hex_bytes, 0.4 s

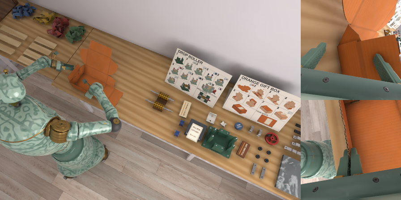R -493 1471 702, -52 81 27, 46 0 89, 3. L -627 1438 900, 87 50 7, 42 -64 -64, 102. Base. Camera 1527, -2 92 40, 100 2 0

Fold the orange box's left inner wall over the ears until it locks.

800800800800800800FFF8D0828A994EF79293F00B800800800
